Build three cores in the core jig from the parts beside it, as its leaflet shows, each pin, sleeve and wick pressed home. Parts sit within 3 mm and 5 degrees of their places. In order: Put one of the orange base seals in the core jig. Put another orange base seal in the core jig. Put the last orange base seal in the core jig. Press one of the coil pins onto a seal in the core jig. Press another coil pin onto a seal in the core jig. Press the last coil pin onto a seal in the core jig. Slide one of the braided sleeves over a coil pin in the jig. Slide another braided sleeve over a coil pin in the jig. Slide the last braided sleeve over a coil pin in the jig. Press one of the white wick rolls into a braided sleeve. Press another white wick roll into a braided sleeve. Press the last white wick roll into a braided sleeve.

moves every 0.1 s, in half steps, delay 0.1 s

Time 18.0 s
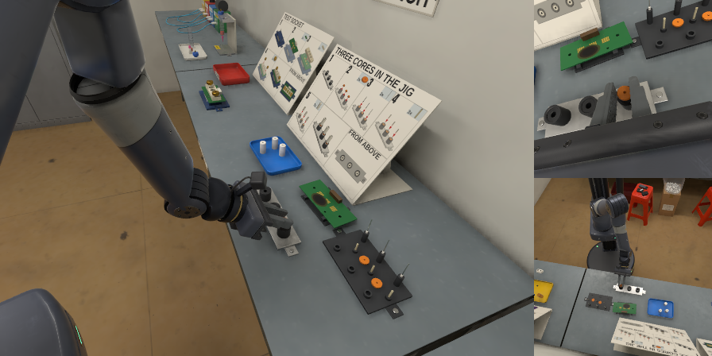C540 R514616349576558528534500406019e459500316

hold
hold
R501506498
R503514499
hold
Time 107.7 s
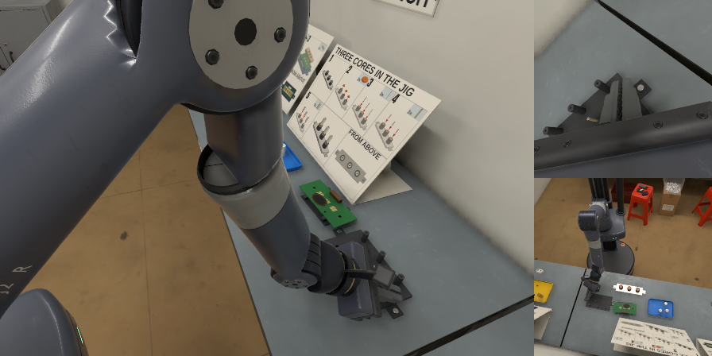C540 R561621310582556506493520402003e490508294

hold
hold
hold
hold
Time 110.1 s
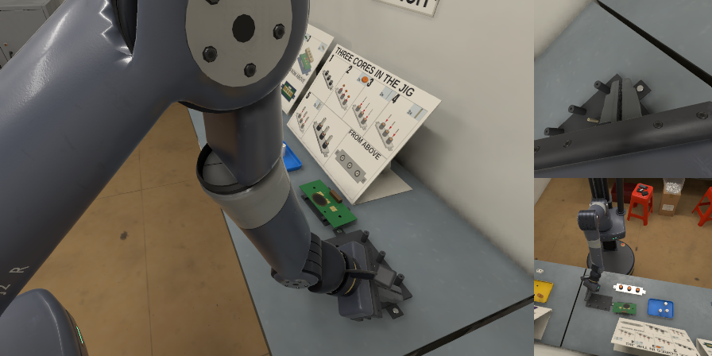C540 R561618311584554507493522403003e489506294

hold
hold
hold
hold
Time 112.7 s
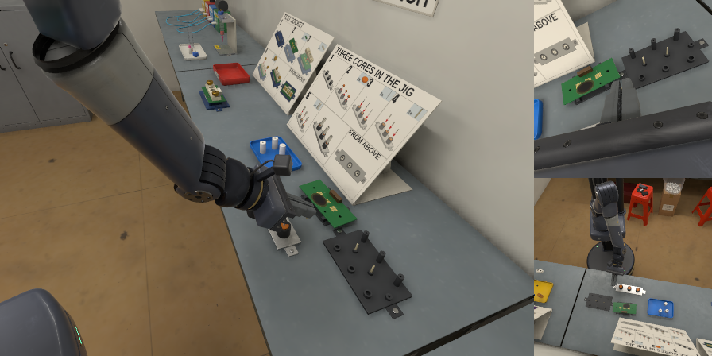C540 R520600344578557525529503404002e456488305

R469518527496490500500
R486512511
R495502502
hold
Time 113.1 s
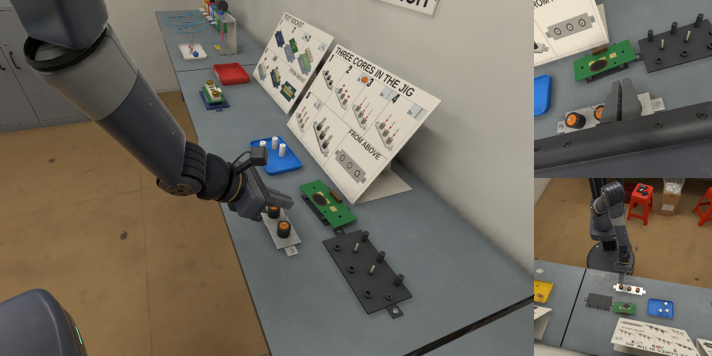C540 R514603349576558528534500406002e454490308

hold
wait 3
R504498497
hold
hold
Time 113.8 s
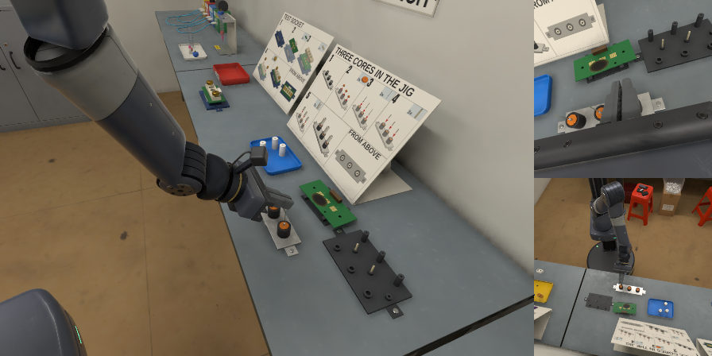C540 R514603349576558528534500406002e455490308

hold
R499502497
R499506497
R499508497
R501508498
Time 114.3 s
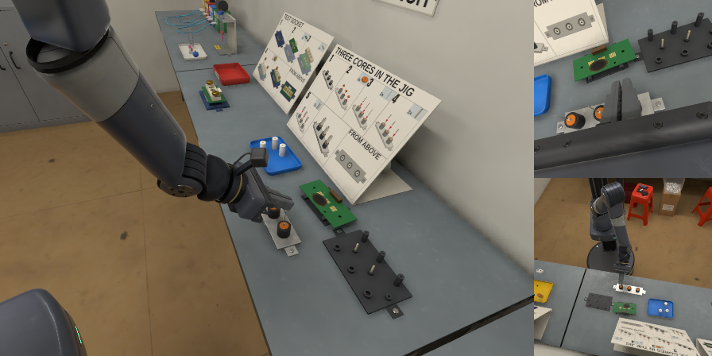C540 R514604349576558528534500406002e455491309

hold
hold
R499498497
hold
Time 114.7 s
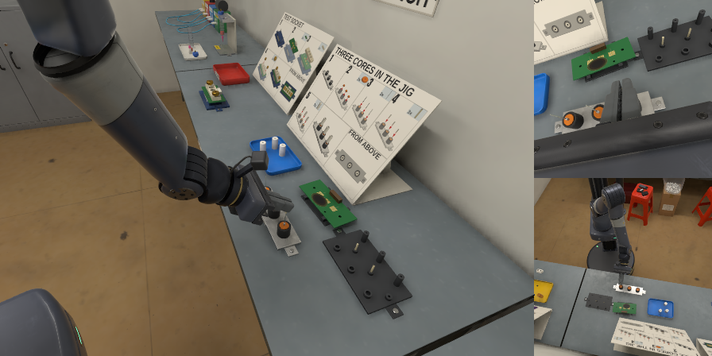C540 R514605349576558528534500406002e455491310

hold
hold
R499510497
R499522497
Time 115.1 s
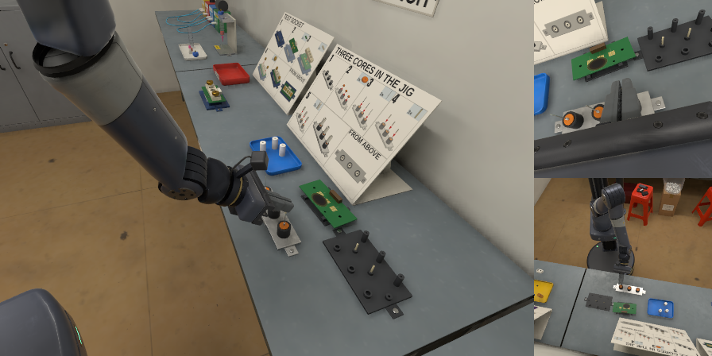C540 R514605349576558528534500406002e456492310

R500526500
R500526500
R499524497
R499520497
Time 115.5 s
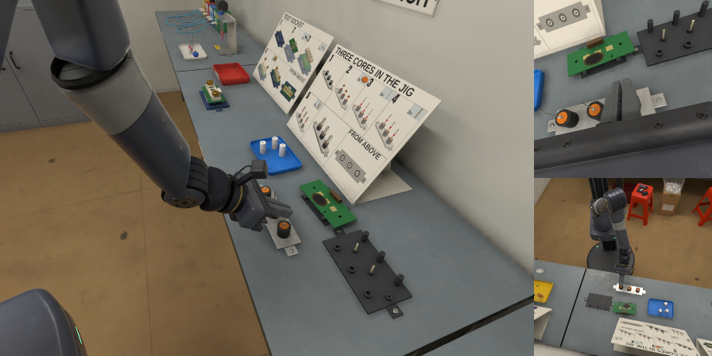C540 R514611349576558528534500406002e458497314

R499516497
R499514497
R499514497
hold
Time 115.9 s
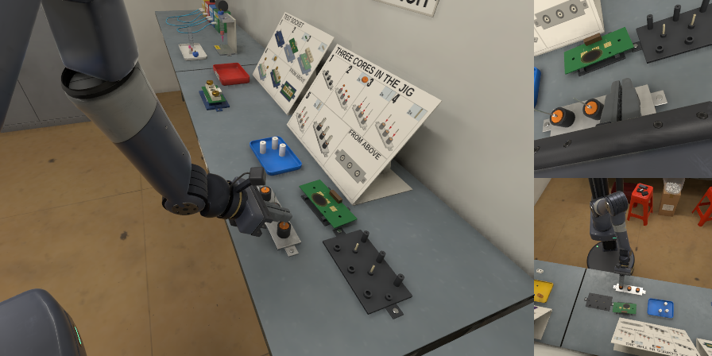C540 R514613349577557528534500406002e458498315

hold
R499508497
R499502497498500504514
R501500498498500504512
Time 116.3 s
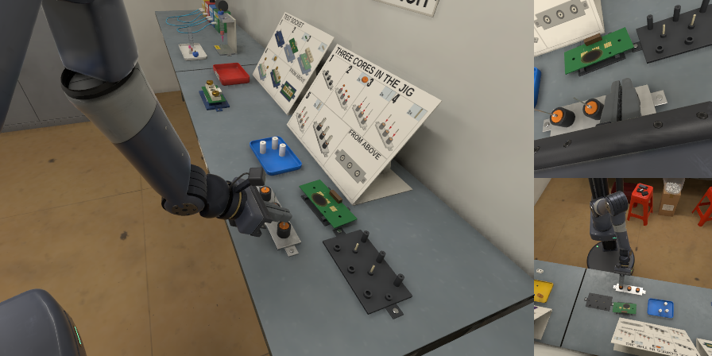C540 R514613349577557528534500406002e458498315

R501498498
hold
hold
hold
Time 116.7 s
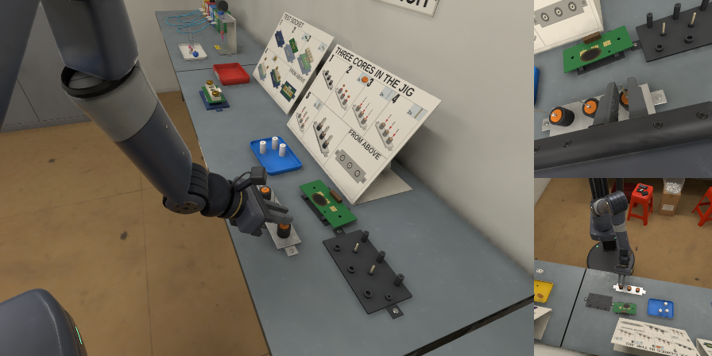C540 R514613349576558527534499406014e458497315

R484480492
R470462487
R480462486
R503472486
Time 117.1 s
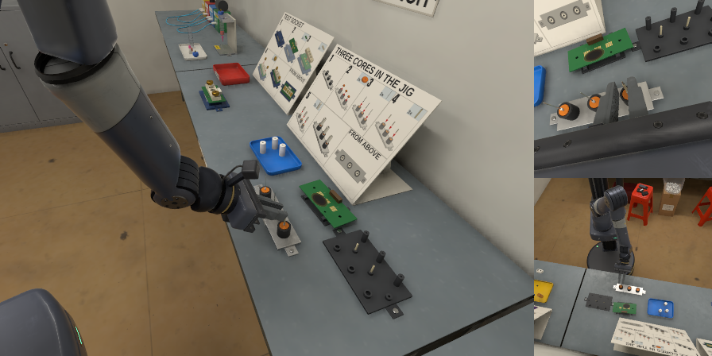C540 R510607347576558528534499406014e454492311

R535480470500504500500
R562486453501506498500
R580492439501506498500
R586496436501508498500
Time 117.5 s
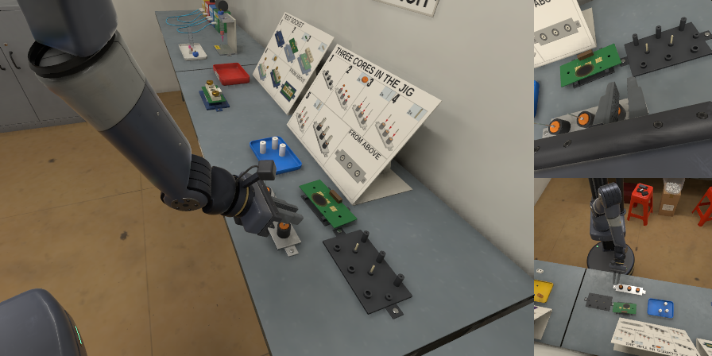C540 R522604338578558525531500405014e461490304

R587500434501508498500
R586504436501508498500
R573512443500506500500
R555522458500504500500
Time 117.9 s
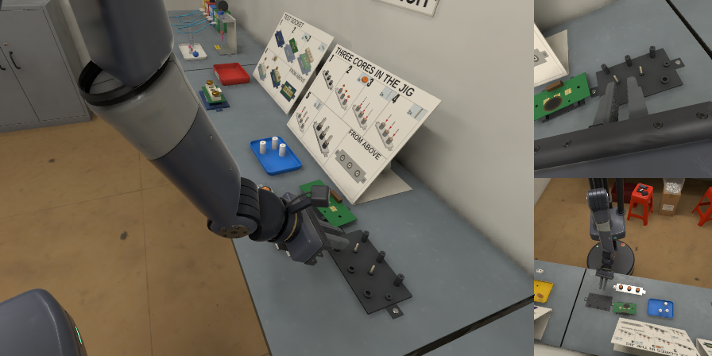C540 R540606325579558521526500403014e473492296

R534532477501504498500
R518538491
R515538501
R521534504
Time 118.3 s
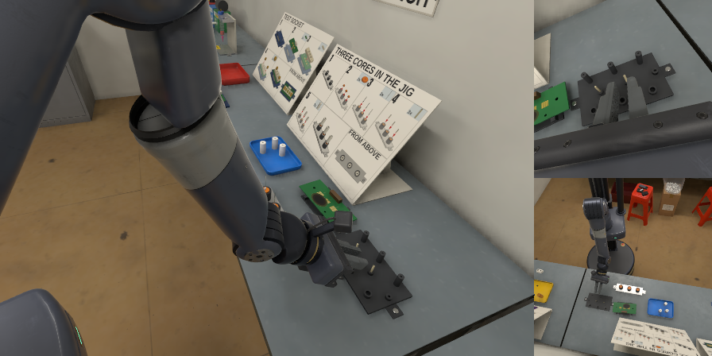C540 R546614323580557520524500403014e480499297

R514520503
R504506500
hold
hold
hold
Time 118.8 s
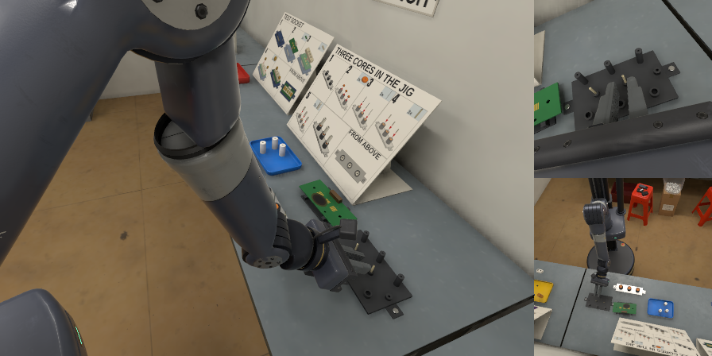C540 R548616323580557520524500403014e482502298

hold
R498498499
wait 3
R513514502
R527530504500500500495
R530530504
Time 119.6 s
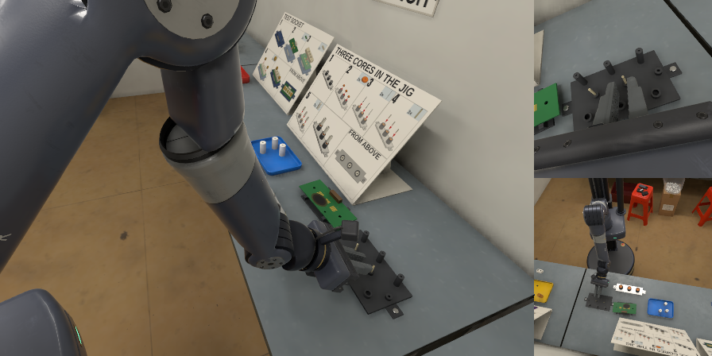C540 R551620324580557520524500403009e485506299

R522522504
R513512502
hold
hold
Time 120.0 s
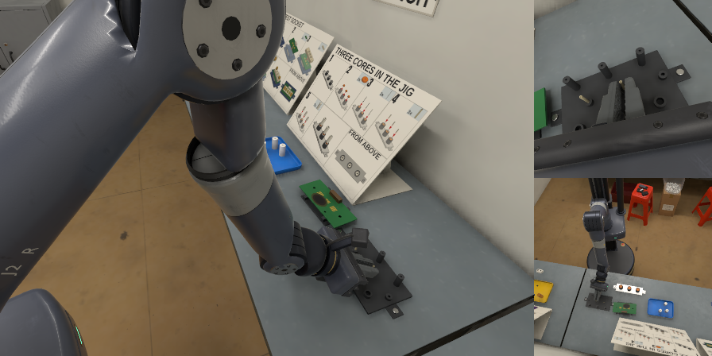C540 R554623325580557520524500403009e487509300

hold
hold
R500498500
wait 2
R498498499500500500503
R498498499500500500503
R498498499500500500496
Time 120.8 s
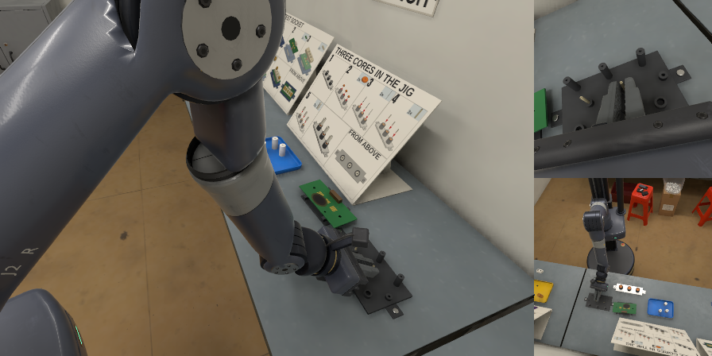C540 R554623325580557520524500403012e487509300

hold
R499498497500500500497
hold
R499498497500500500497
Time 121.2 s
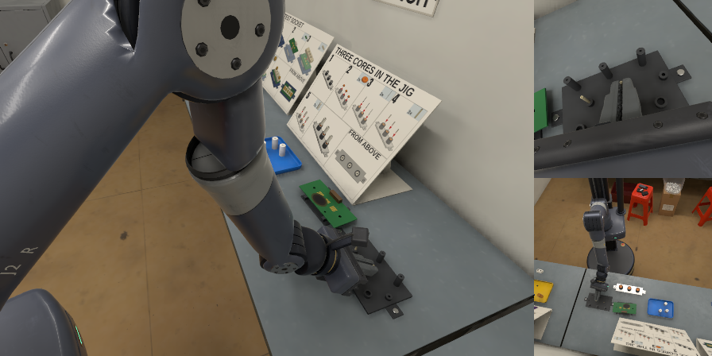C540 R554623325580557519524500403003e487509300

hold
hold
R500498500500500500504
hold
hold
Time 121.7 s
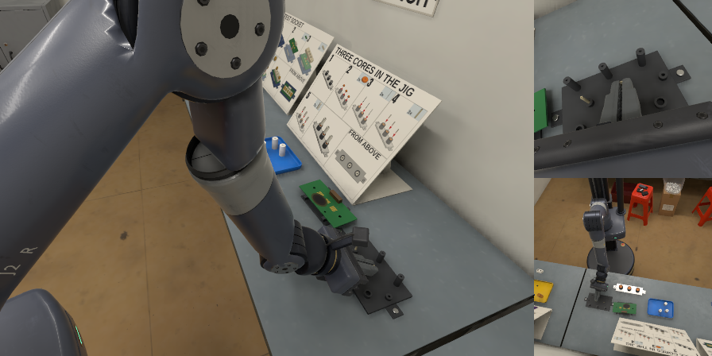C540 R554623325580557519524500403003e487509300

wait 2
R499470497
R498442499
R492422503
R484420510500498500500
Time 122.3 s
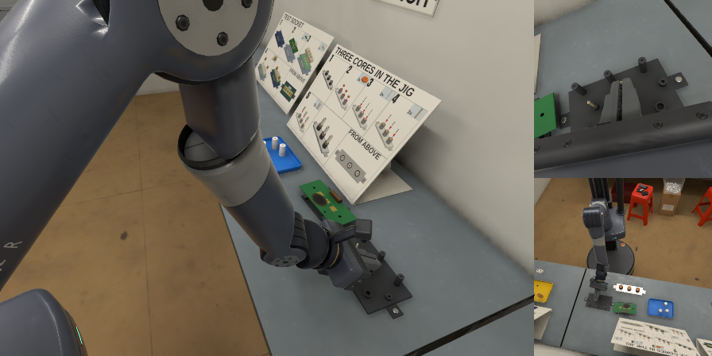C540 R554615325580557520524500403003e482500297

R461432530
R436456548500496500500
R423476560500496500500
R420488563500494500500
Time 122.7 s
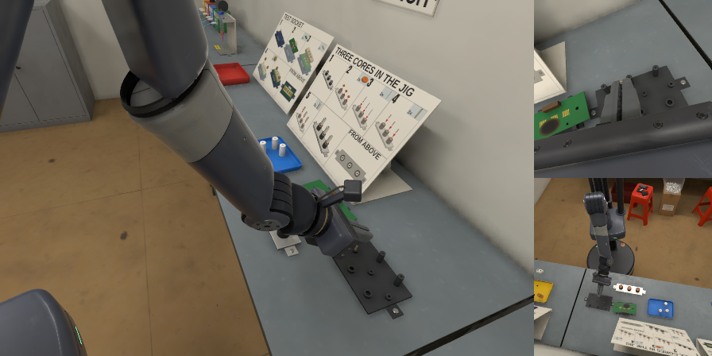C540 R544602333579557521526500404003e470492299

R419494564500494500500
R419494564502494501500
R417494564500494500500
R417496564500496500500
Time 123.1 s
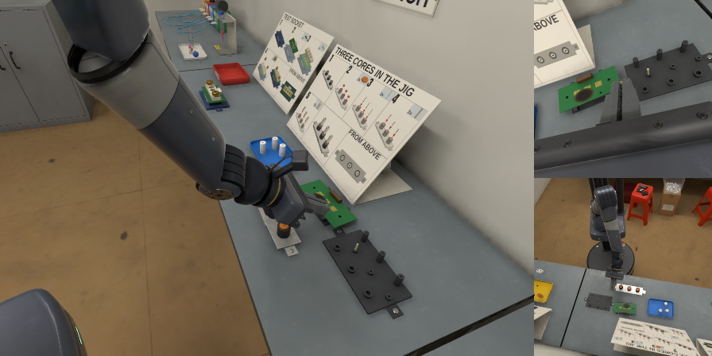C540 R526601347578557525530500405003e458490306

R423498560500496500500
R430502555500494500500
R449510539
R468516524502498501500
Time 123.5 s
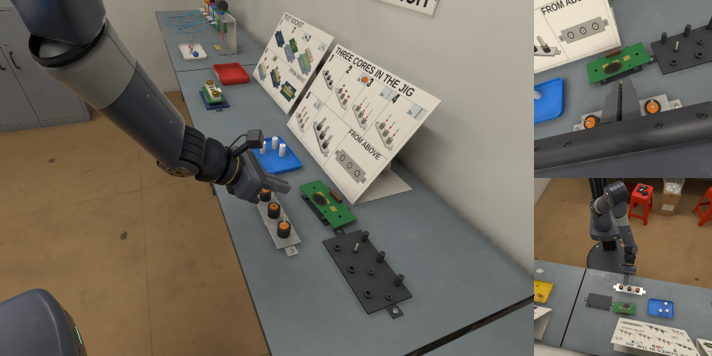C540 R510601360578557527534499406003e449492313

R483512512
hold
hold
hold
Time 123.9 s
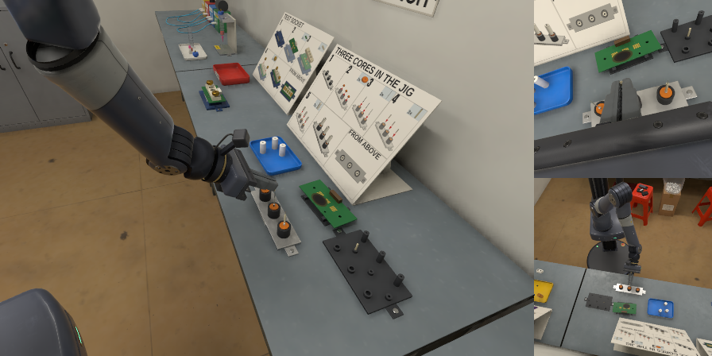C540 R507603363577557528534500406003e448493315

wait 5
R502502496
hold
R501502498
R501500498
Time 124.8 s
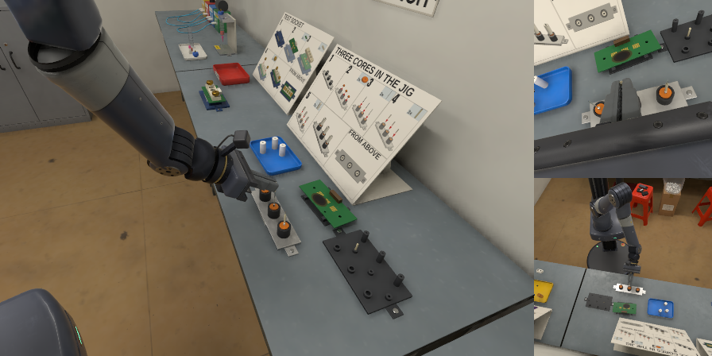C540 R507604362577557528534500406003e448493315

hold
hold
hold
R499502497
R499508497
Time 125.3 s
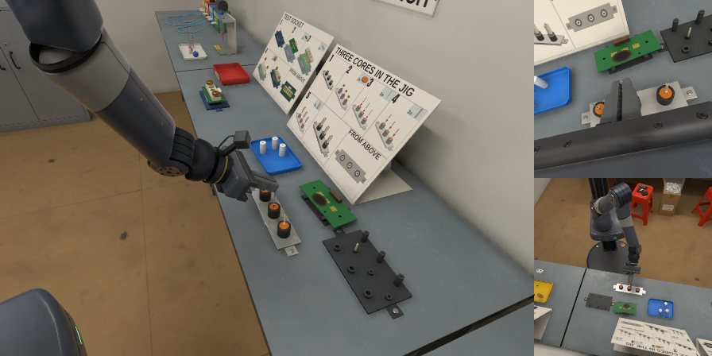C540 R507604362577557528534500406003e449493315

R499514497
R501518498
R501524498
R499526497
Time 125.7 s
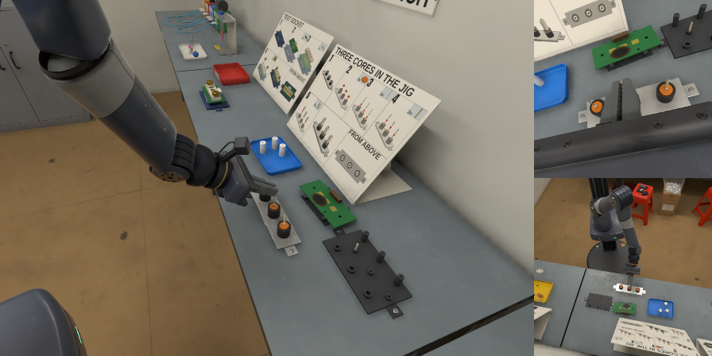C540 R507608363577557528534500406003e450497318

R499528497
R499524497
R499520497
R499514497
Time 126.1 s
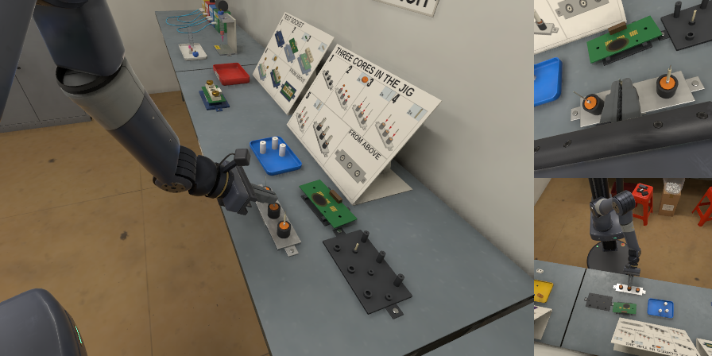C540 R507613363578556528534500406003e451501321

hold
hold
hold
R499506497
R499500497498500504515
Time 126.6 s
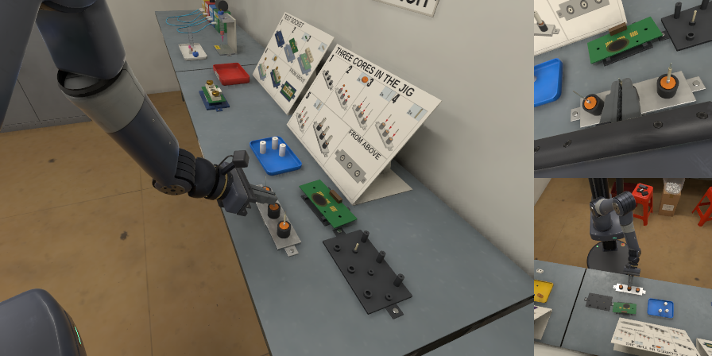C540 R507613363578555528534500406003e451501321

R499500497498500504511
hold
hold
hold
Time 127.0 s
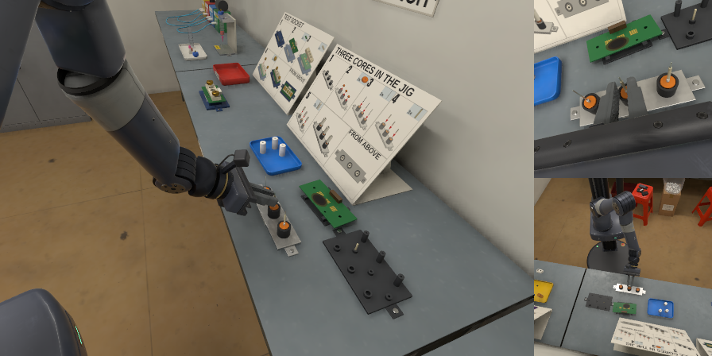C540 R507614363577557528534500406014e451501321

hold
R487480491
R473464487
R477462488
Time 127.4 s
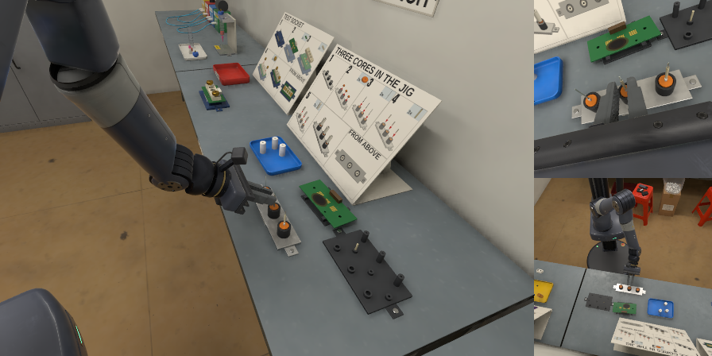C540 R504610361577557528534500406014e448497319

R494468490
R522476478
R547484463500502500500
R569488452
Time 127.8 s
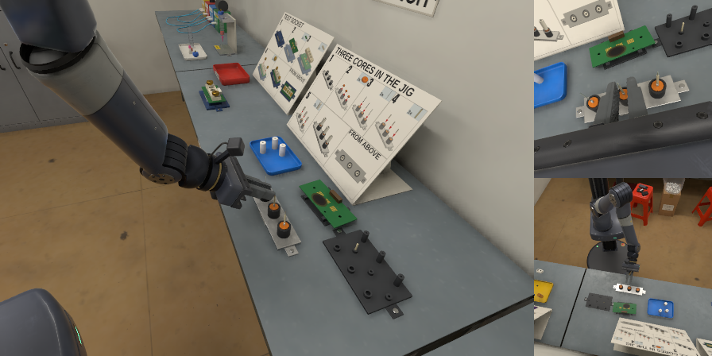C540 R508605357577557527534500406014e450492313

R580494444501504498500
R582498438
R581500440500504500500
R579502441
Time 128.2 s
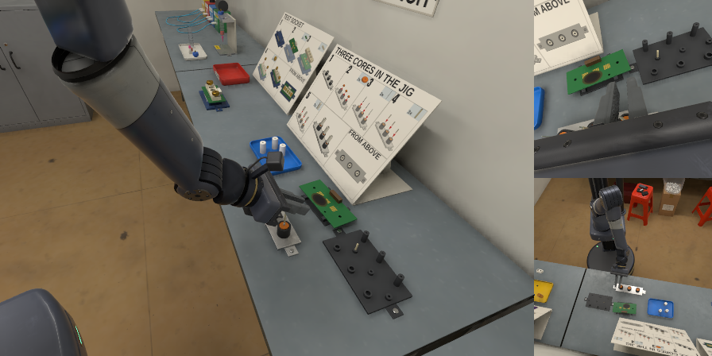C540 R526604344578557525531500405014e462492306

R572506445500502500500
R558516455
R543524468501502498500
R526532484
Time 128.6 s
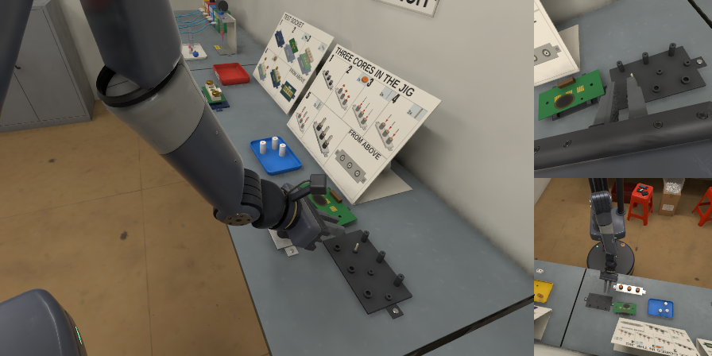C540 R539608335579557525530500405014e472495301

R513538496
R516536504
R520530505
R514518503
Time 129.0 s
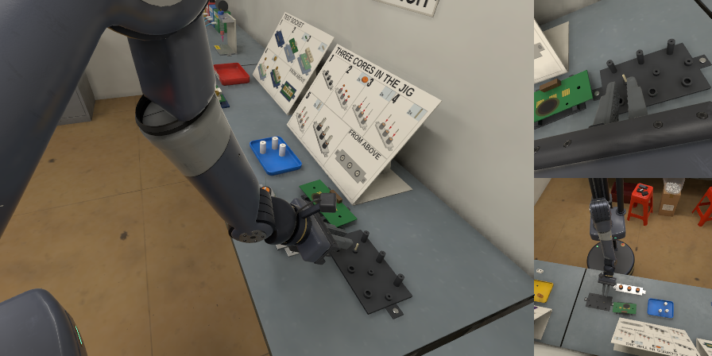C540 R543616335579557524530500404014e478502304

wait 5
R498498499
hold
hold
hold
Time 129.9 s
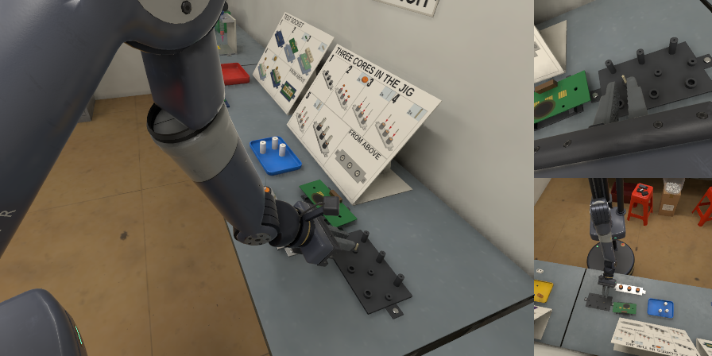C540 R543616336579557524530500404014e478503304

R513514502
R524530505500500500496
R528532507
R523522507
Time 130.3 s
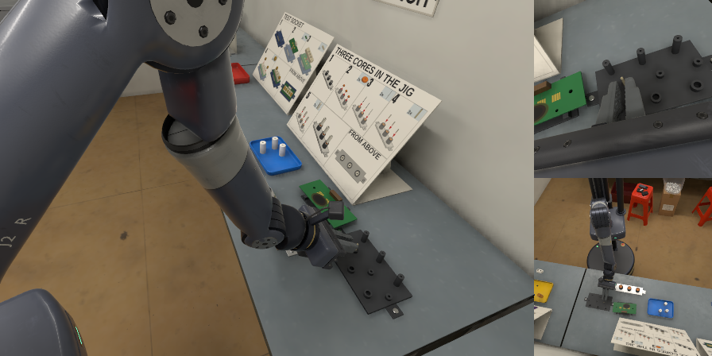C540 R548621337579557524530500404009e482508306

R513510502
hold
hold
R498498499
hold
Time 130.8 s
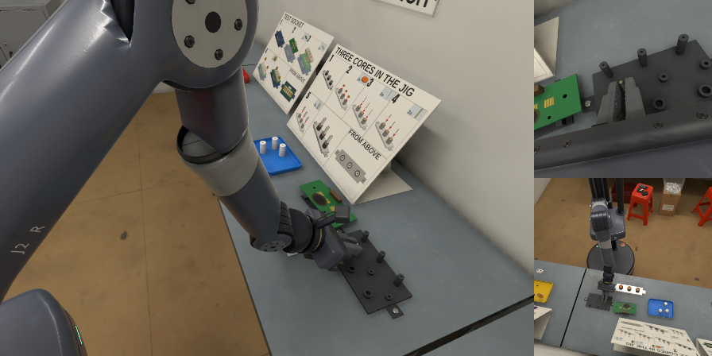C540 R549623338579557524530500404009e483510306

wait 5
R499498497500500500497
hold
hold
hold
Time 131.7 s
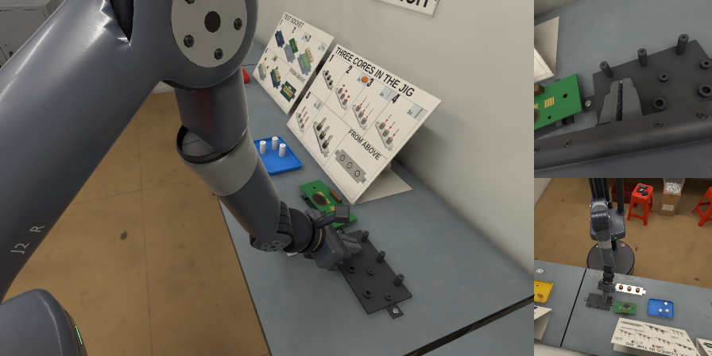C540 R549623337579557524530500404004e483510306

R501498498500500500497
hold
hold
R499498497500502500504
hold
